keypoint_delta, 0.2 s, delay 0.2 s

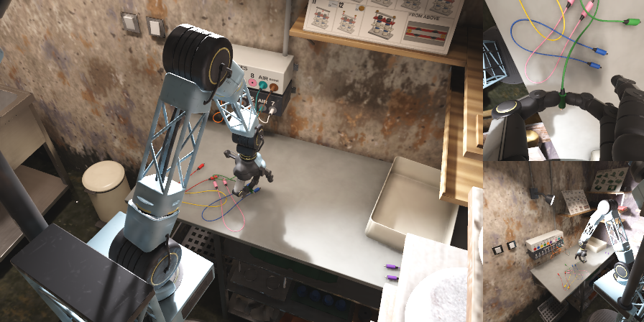R 10 1116 936, 1 100 0, 62 0 78, 6, tips 0 -17 156, 30 95 176, 0 12 159, -30 95 177. Base. Camera 1239, -1 72 70, 100 2 0

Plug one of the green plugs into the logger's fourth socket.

R495472521519488444493497443t500515491i500500500m500475482r500500500 B500500500
